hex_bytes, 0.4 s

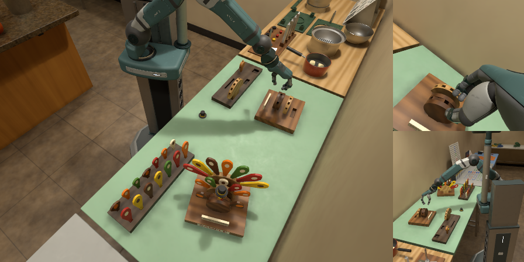R 396 743 840, 11 98 16, 86 -2 -51, 26, tips 15 26 124, 21 68 126, 4 68 126. Base. Camera 920, 1 80 60, 100 -1 0

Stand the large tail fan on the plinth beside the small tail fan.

77C3A37FE7F4886864B92800800800800800800800800800800800800
